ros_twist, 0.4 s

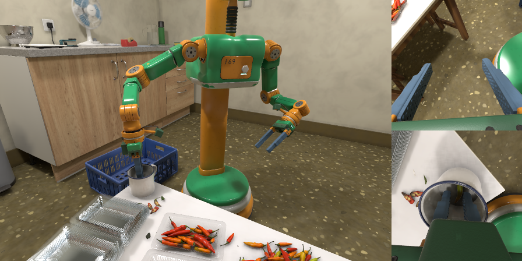R 299 -408 47, 14 5 -99, -99 9 -13, 19. L 262 83 86, 14 -77 -62, -96 5 -28, 80. Camera 929 -399 479, -89 26 -39, 27 96 1

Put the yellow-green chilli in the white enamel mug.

right_twist: {linear: {x: 0.001, y: 0.007, z: 0.152}, angular: {x: -0.13, y: -0.06, z: -0.03}}
right_gripper: {position: 0.019}
left_twist: {linear: {x: 0.000, y: 0.000, z: 0.000}, angular: {x: 0.00, y: 0.00, z: 0.00}}
left_gripper: {position: 0.080}
